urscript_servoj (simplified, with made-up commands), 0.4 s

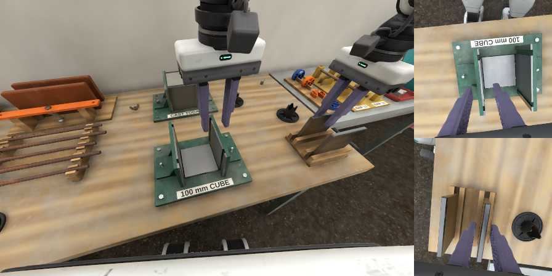R joints 135 62 -126 99 -70 92 -71, 438 -368 899, 0 0 -100, 98 20 0, 28. L joints 134 3 -111 88 -44 79 -94, 386 -37 946, 0 0 -100, -25 97 0, 40. Torso joints 211. Base. Head -3 50. Camera 147 -4 1175, 64 -3 -77, -5 -100 0
right: servoj([2.3564, 1.0797, -2.1962, 1.7317, -1.2207, 1.6070, -1.2308])
right: rq_move(199)
left: servoj([2.3474, 0.0607, -1.9351, 1.5381, -0.7716, 1.3744, -1.6410])
left: rq_move(175)
set_torso([0.211])
set_base([0.000, 0.000, 0.0000])
set_head([-0.0531, 0.8715])

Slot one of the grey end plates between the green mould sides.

right: servoj([2.3053, 1.1015, -2.1706, 1.7520, -1.2543, 1.5872, -1.2202])
left: servoj([2.3957, 0.1618, -2.0471, 1.4287, -0.7215, 1.4678, -1.5007])
left: rq_move(187)
